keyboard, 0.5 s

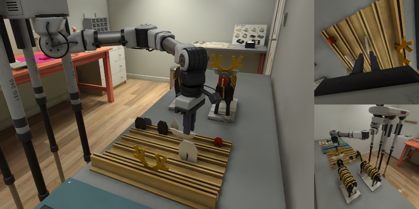R 95 353 586, -1 100 1, -59 0 -81, 18. Base. Camera 493, -1 41 91, 100 2 0

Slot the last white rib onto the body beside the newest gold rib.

> f15 s4 e1
